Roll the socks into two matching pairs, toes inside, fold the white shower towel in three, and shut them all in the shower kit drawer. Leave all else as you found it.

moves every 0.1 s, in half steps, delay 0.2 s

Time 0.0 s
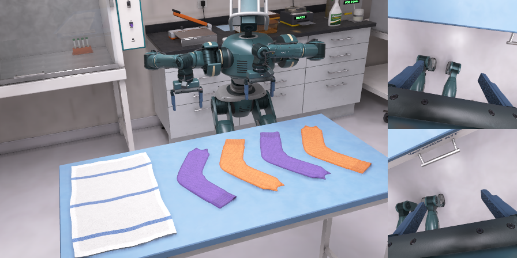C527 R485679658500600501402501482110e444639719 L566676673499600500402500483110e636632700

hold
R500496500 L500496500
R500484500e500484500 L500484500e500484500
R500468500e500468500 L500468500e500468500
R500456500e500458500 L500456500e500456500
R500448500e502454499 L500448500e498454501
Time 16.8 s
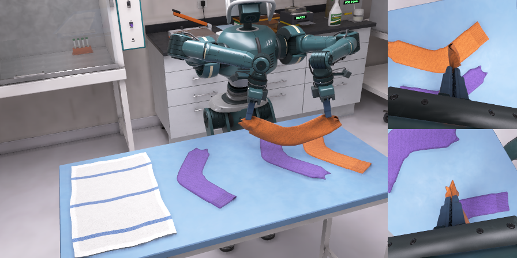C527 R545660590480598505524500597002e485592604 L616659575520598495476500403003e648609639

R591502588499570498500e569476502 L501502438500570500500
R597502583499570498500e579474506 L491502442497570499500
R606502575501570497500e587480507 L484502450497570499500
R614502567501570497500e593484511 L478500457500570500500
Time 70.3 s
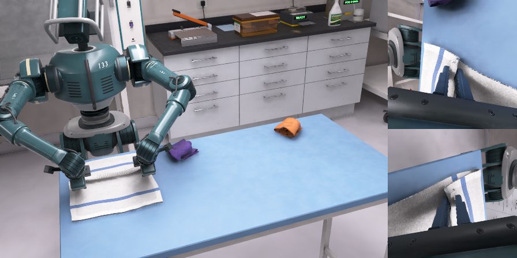C527 R385696551481571568480429568023e333631546 L442695566481571568520571432023e482629593

R521468429473500493500e518460496 L519468430473500493500
R526462407458500490505 L526464407457500489506
R530472392449500488500 L530472392450500486500
R531486385447500485506 L530486383447500485506
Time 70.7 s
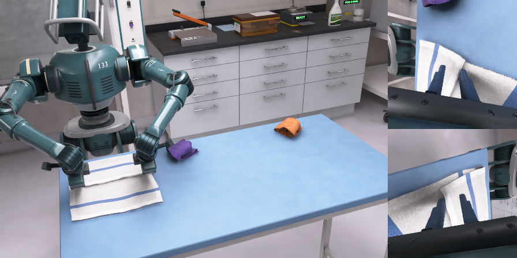C527 R390689535486585550477448582034e336624546 L446688550486586550524552418035e480623591

R532494378445500485500 L533494380445502485500
R531494380445500485504 L533494380445500485503
R530494396452500487500 L529494395452500487500
R523494415462500489500 L523494415462500489500e487492495
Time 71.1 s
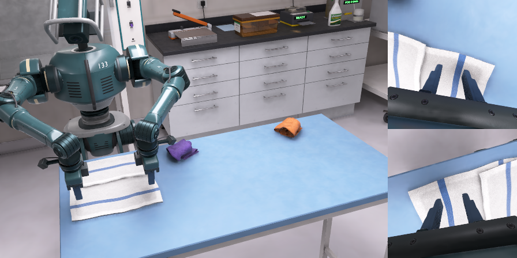C527 R396688513495598518473481595044e340619547 L453687528495598518527519406044e477619589

R514498450477500493500 L514498450477500493500e492494497
R505500482490500498500 Le497496499
hold
hold
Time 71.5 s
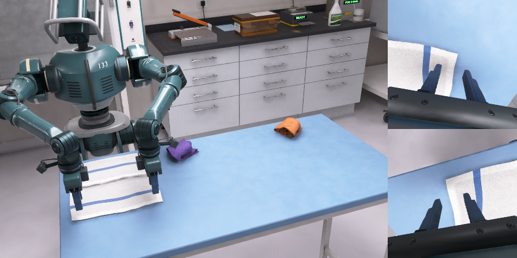C527 R399687501500600500473500596044e342618547 L456686517500600500527500404044e474618588

hold
L500500500
R498512501 L498512501
R496534500 L494534501
R495550498 L491550500500502500500
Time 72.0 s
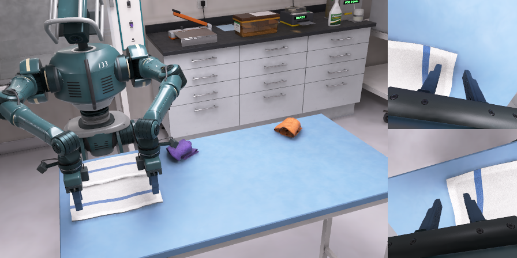C527 R399689501500600500473500596044e341618547 L456688517500600500527500404044e475618588

R495552498 L493552499
R497546499 L496546500
R500540500 L498538501
R499528503500500500485 L500526504500500500486
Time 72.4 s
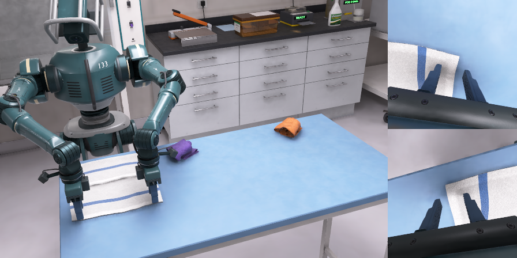C527 R398699501500600500473500596044e342624547 L454698517500600500527500404044e473623587

R498512510 L497514512
R497510517500500500471 L497508517500500500472
R496510515 L496508515
R496510515500500500490e486488498 L496508515500500500490e511498504
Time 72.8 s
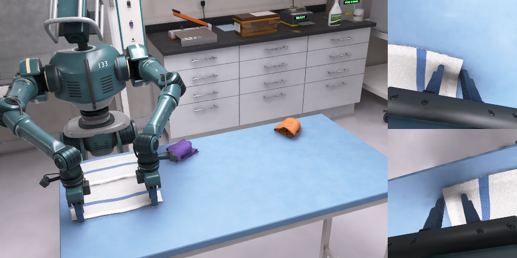C527 R398700503500600500473500596026e341625547 L454700519500600500527500404025e474624588

R496510515500500500492 L496508515500500500492e515494509
R496508515500500500492 L496506515500500500493e511490506
R496508511500500500493 L498506510500500500495
R497502503 L500500504
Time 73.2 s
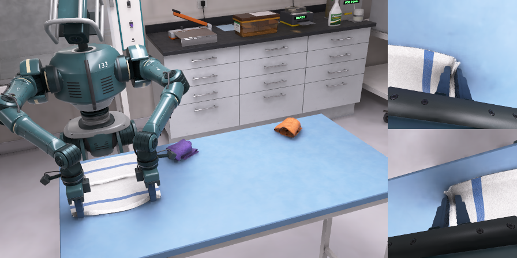C527 R397700506500600500473500596006e338622547 L453700522500600499527499404006e477622589

R498490501498500501500 L501488502500500500500
R498480501496500500500 L501478502497500499500
R500472500 L500470500495500498500
R500476500497500499500 L500476500496500500490
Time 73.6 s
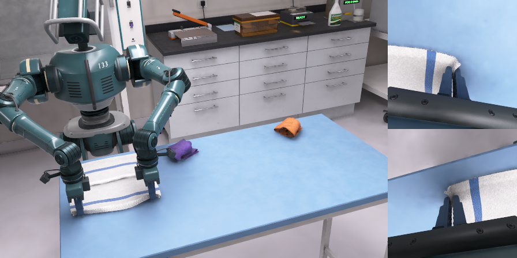C527 R397697506501600497473503596005e337620547 L453697522501600498527498404005e478620590

hold
hold
hold
R495474518497500499500 L494474516497500499500
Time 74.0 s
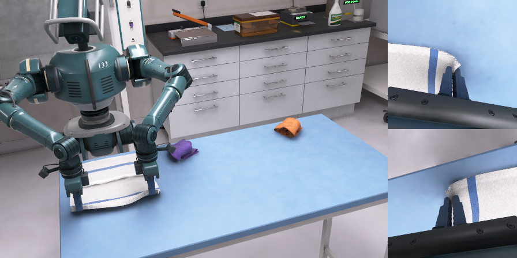C527 R397695506501600497473503596005e336618547 L453695522501600497527497404004e480618591

R491448537495500498500 L488448536493500499500
R485430555490500498500 L484430556490500498500
R482432567490500498500 L482432567492500497500
R480438577490500498500 L480438577492500497500
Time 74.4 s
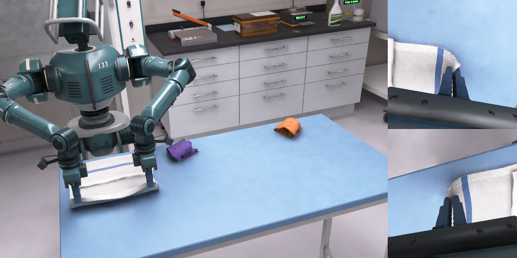C527 R395686513502600493473508596005e329610548 L451685529502600493526492404004e485610596

R479446584490500498500 L477446585490500498500
R476458592492500497500 L474460593490500498500
R475474595492500497500 L473474596492498497500e529466549
R474496597495500498500 L472496598495498498500e520474539
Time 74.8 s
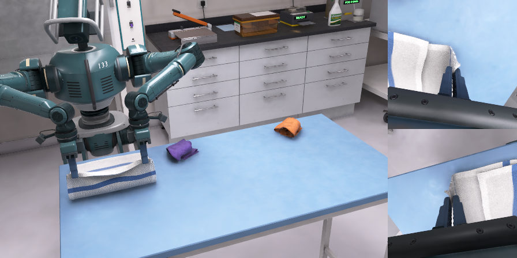C527 R389674533505599485473516595005e317599552 L445673549504599484526484405004e494600608

R475514599496500500500 L472514598496500500500e519484533
R477528594497500499500 L475528595496500500500e514496522
R478536587497500499500 L476536588497500499500e509502511
R480544577 L477542576
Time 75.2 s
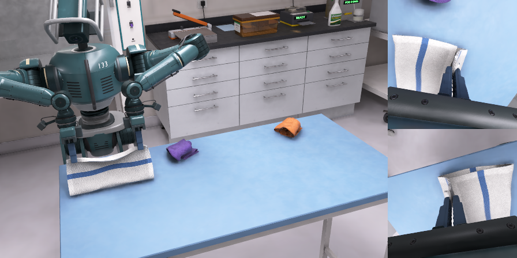C527 R384676551506598481473520594005e311596554 L440676567505598481527480406004e498597615

R484550567 L483548565
R487552554500500500500 L486550552
R489552543 L487552543
R491548537e526522486 L488548536
